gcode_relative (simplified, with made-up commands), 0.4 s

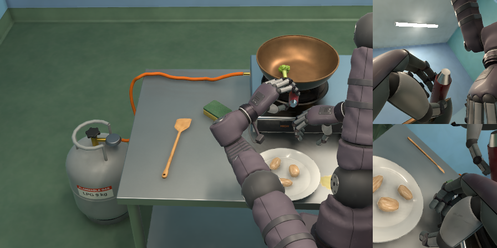R 194 -561 100, 20 -14 -97, 98 0 20, 45, tips 15 12 140, 20 72 141, 4 72 140, -12 72 136, -27 74 121. L 265 -582 239, -60 -69 -41, 23 34 -91, 22, tips 15 -25 140, 21 -62 141, 4 -62 140, -12 -56 136, -27 -59 121. Camera 155 669 1266, 26 -69 -67, -95 -31 -5

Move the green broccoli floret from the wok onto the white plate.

T1 G91 G1 X-10.9 Y-57.6 Z66.5 A-3.5 B-0.8 C3.4 S45.3
T2 G91 G1 X-0.5 Y-0.1 Z0.1 A0.0 B0.0 C0.0 S7.6
